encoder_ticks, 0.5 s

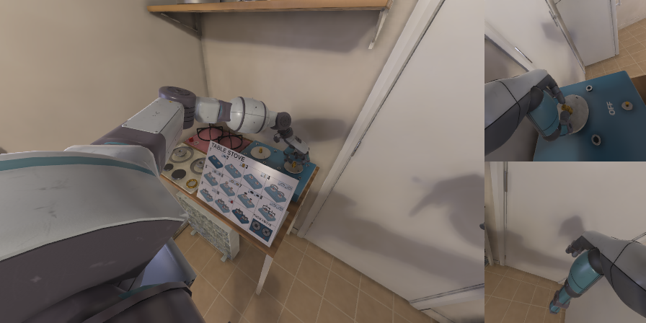R joints 87 64 -81 115 -126 68 -124, 672 -287 247, 0 0 -100, 100 0 0, 119, tips 21 -14 152, 30 130 154, 6 130 155. L joints 90 54 -100 81 115 -43 -48, 745 310 102, 0 0 -100, -51 86 0, 9, tips 24 -37 133, 26 -79 136, 9 -54 90. Torso joints 560. Base. Head 45 42. Camera 98 59 688, 53 53 -67, 71 -71 0
3036,2777,1125,3357,619,2821,641,119,21,-14,152,30,130,154,6,130,155,3071,2667,912,2966,3360,1556,1507,9,24,-37,133,26,-79,136,9,-54,90,560,0,0,2048,2560,2526

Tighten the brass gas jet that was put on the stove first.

3035,2776,1124,3355,619,2820,641,119,21,-14,152,30,130,154,6,130,155,3114,2734,878,3013,3302,1595,1649,8,24,-38,133,26,-79,135,9,-54,93,561,0,0,2048,2560,2526
